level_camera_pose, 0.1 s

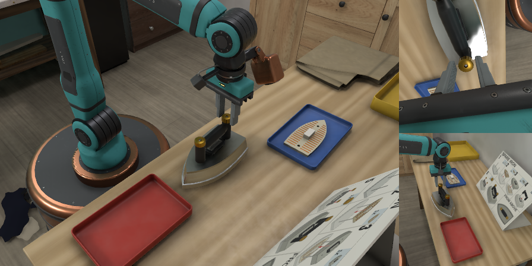R 65 549 662, 0 100 0, -70 0 72, 35. Camera 668, -1 68 74, 100 1 0
R516637416500600500430500572035

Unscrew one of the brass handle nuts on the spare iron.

R516637416500600500492500600035
